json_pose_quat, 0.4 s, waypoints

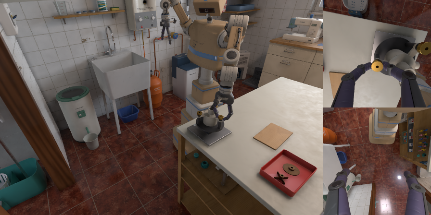R 337 -83 387, 0 0 -100, 0 100 0, 126, tips 0 -74 146, 0 74 147. L 353 631 146, 1 0 -100, 40 -92 0, 21, tips 0 19 146, 0 -18 146. Base. Camera 898 1208 702, -30 -78 -55, -92 39 -5
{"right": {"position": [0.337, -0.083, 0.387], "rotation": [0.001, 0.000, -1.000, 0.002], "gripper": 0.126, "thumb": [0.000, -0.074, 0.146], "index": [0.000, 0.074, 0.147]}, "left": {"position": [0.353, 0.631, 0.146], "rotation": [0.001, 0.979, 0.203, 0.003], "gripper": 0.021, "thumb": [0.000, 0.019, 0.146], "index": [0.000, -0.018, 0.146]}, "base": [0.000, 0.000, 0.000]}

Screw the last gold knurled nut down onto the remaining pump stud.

{"right": {"rotation": [0.001, 0.000, -1.000, 0.001]}, "left": {"rotation": [0.002, 1.000, -0.001, 0.002], "gripper": 0.006, "thumb": [0.000, 0.007, 0.141], "index": [0.000, 0.000, 0.139]}, "base": [-0.001, 0.000, 0.000]}
